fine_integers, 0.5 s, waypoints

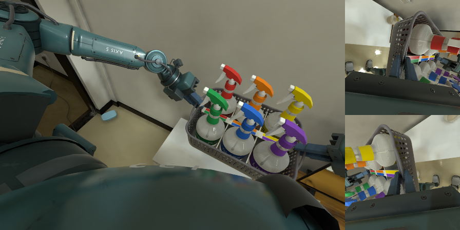R 462 -161 949, 22 68 -70, 0 -72 -69, 12. L 462 163 950, 24 -67 -71, 0 -73 69, 12. Base. Head 32 52. Camera 94 40 1373, 52 33 -79, 53 -85 0
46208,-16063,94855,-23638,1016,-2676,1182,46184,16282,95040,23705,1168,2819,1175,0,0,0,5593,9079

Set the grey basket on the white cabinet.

46152,-16062,82723,-23714,1006,-2661,33,46109,16268,82942,23742,1130,2901,32,26,1,0,5567,9072
